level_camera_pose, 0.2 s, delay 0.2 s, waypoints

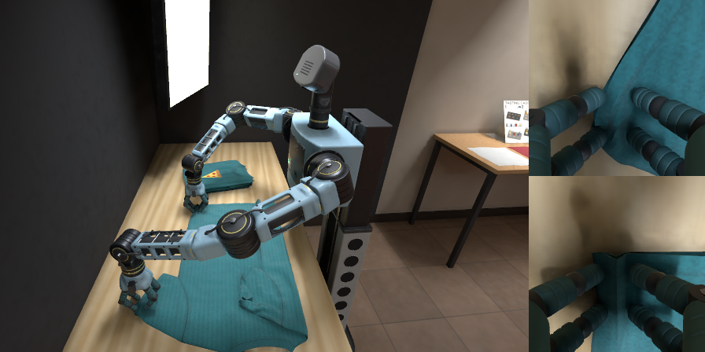R -274 764 1073, 0 100 0, 99 0 13, 17, tips 18 -17 129, 19 16 129, -19 17 129, -19 -15 129. L -339 763 584, 0 100 0, 99 0 13, 19, tips 19 19 130, 19 -17 129, -19 -16 129, -19 16 129. Base. Camera 778, 2 48 88, 100 -4 0
R431691518500600500599500513017t500500500i500500500m500500500r500500500 L415691396500600500599500513019t500500500i500500500m500500500r500500500 B500500500

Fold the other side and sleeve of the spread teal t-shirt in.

R432692518501600500599500513000t500515495i500479492m500479492r500520492 L416692396500600500599500512000t500485496i500518494m500520494r500480493
